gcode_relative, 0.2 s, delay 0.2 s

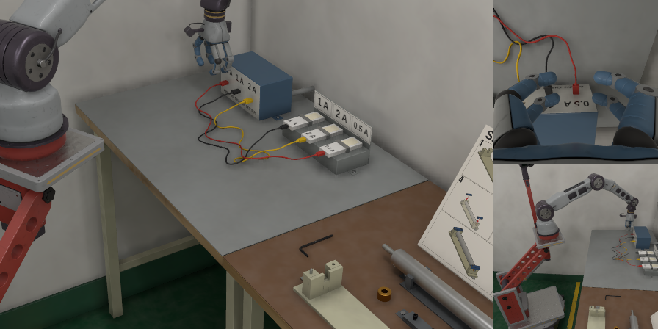R 925 -13 104, -4 2 -100, 47 88 0, 51, tips 19 -33 134, 18 33 134, -18 33 134, -18 -33 134. Base. Camera -879 -1163 1096, 74 42 -52, 51 -86 2

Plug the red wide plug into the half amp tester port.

G91 G1 X-21.2 Y10.9 Z39.2 A-0.5 B-0.6 C0.0 S78.1
M100 (thumb) 0.0 -2.6 0.6
M100 (index) 0.0 4.3 1.4
M100 (middle) 0.0 4.3 1.4
M100 (ring) 0.0 -2.2 0.1
